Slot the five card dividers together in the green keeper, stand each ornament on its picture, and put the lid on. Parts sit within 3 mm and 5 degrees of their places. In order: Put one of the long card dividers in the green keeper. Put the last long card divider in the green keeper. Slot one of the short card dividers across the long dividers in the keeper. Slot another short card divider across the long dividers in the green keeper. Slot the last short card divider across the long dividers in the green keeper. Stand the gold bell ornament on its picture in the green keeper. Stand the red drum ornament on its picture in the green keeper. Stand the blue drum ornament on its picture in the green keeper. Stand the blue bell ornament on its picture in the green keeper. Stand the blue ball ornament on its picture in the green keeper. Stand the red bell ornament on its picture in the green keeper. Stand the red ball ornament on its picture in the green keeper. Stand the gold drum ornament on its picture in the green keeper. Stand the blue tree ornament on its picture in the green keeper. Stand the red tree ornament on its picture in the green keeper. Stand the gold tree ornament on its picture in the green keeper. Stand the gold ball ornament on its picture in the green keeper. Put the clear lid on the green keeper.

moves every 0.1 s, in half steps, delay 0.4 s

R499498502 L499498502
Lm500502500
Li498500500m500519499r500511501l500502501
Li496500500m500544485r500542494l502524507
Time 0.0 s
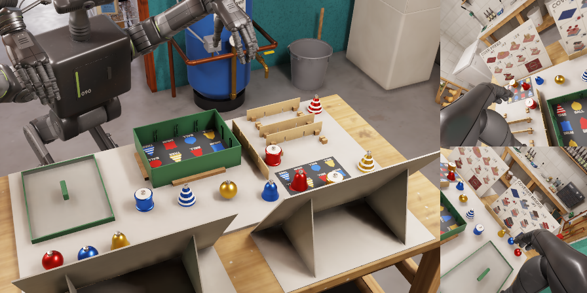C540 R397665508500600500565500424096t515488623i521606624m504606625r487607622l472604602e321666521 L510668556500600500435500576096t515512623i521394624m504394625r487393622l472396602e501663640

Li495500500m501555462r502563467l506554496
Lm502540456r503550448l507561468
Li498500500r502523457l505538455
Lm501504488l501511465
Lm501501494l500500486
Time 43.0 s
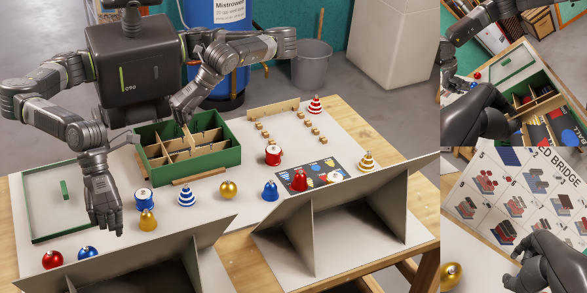C540 R441725451501600496537496407017t515525624i515569626m507543574r490541566l479539560e372685528 L476714537495600503588503547000t515461625i517448626m506455562r490458556l478458551e549686602

hold
hold
L501500504
hold
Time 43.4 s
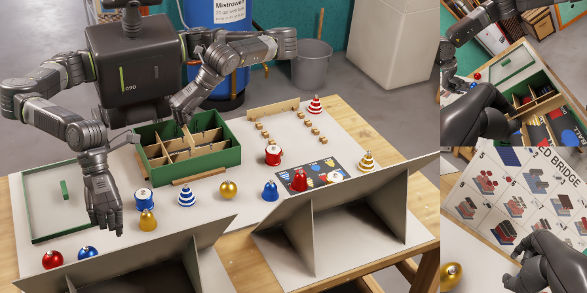C540 R441725451501600496537496407017t515525624i515569626m507543574r490541566l479539560e372685528 L477714537494600503588504547000t515461625i517448626m506455562r490458556l478458551e549687602

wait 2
L503506505494496498500
L504512506492494497500
L502514507
L501512504
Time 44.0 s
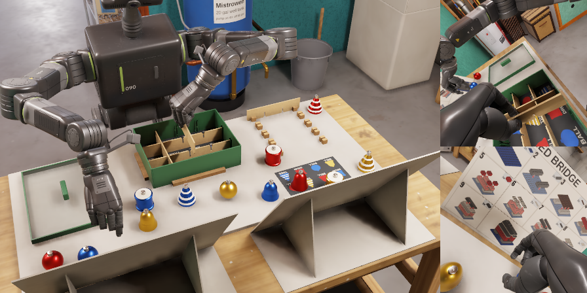C540 R441725451501600496537496407017t515525624i515569626m507543574r490541566l479539560e372685528 L477715537494600503588504547000t515461625i517448626m506455562r490458556l478458551e550687603

L499512502498500499500
L500510500
L500510500
L500510500
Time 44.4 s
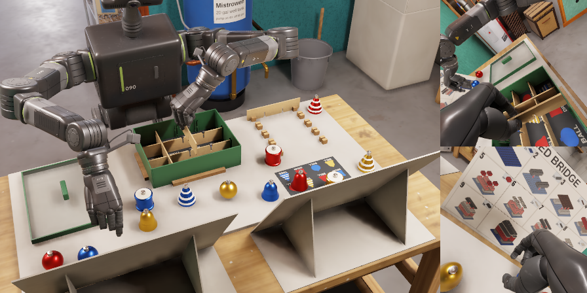C540 R442725451501600496537496407017t515525624i515569626m507543574r490541566l479539560e372685528 L477717538495600500587504549000t515461625i517448626m506455562r490458556l478458551e551687604

L500510500
L502510501
L501510503494500498500
L499510504491500497500e505496510
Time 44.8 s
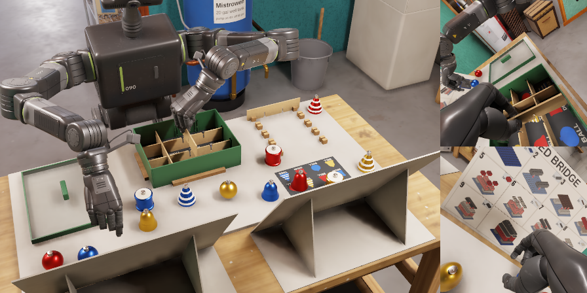C540 R441725451501600496537496407017t515525624i515569626m507543574r490541566l479539560e372685528 L477720537495600499587505549000t515461625i517448626m506455562r490458556l478458551e551688605

L498506506
hold
hold
Lt502490496i501509497r500499500
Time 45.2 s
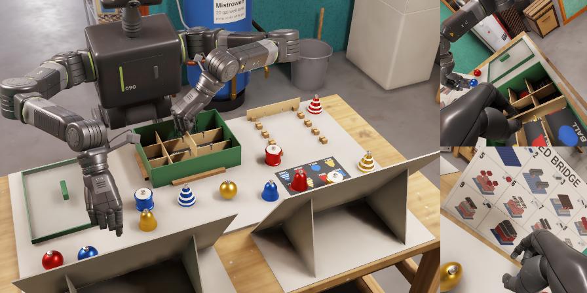C540 R441725451501600496537496407017t515525624i515569626m507543574r490541566l479539560e372685528 L477722537496600497587505549000t516461625i517448626m506455562r490458556l478458551e552690605

hold
L500496500
L499486497
L499478496
